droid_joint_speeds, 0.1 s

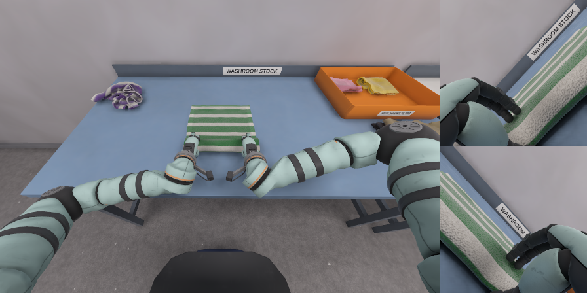R joints 86 48 -98 124 36 -112 151, 527 -93 827, 52 -1 -85, 85 -1 52, 39, tips 13 13 105, 18 66 106, 3 65 105. L joints 51 42 -60 123 17 -101 111, 531 90 827, 53 -1 -85, -85 1 -53, 40, tips 12 -13 105, 18 -66 106, 3 -65 105. Torso joints 171. Base. Head 0 40. Camera 191 0 1278, 60 0 -80, 0 -100 0

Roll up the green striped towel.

[0.01, -0.01, -0.01, -0.07, -0.04, 0.08, -0.03, 0.74, 0.000, 0.038, 0.001, 0.000, -0.041, 0.001, 0.000, -0.030, 0.001, 0.01, 0.00, -0.01, -0.05, -0.03, 0.06, 0.00, 0.74, 0.000, -0.027, 0.001, 0.000, 0.047, 0.001, 0.000, 0.030, 0.000, 0.000, 0.000, 0.000, 0.00, 0.00, 0.00]
